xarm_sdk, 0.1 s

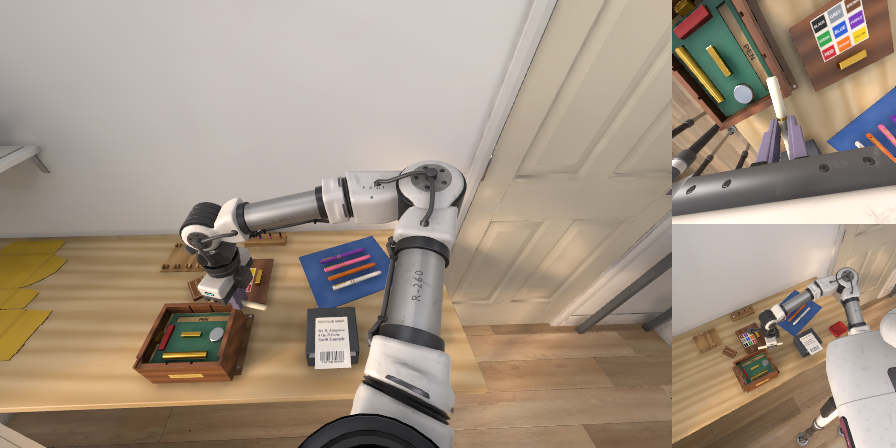R 499 330 142, 0 -1 -100, 100 6 0, 12. Base. Camera 251 25 654, 72 22 -65, 30 -96 0
arm.set_servo_cartesian([498.8, 329.7, 142.0, 179.8, 0.3, 93.4])
arm.set_gripper_position(89)
base.move(0.0, 0.0, 0.0)

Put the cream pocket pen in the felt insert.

arm.set_servo_cartesian([478.3, 385.1, 140.4, 179.6, -0.3, 102.5])
arm.set_gripper_position(71)
base.move(-0.1, 0.2, 0.0)
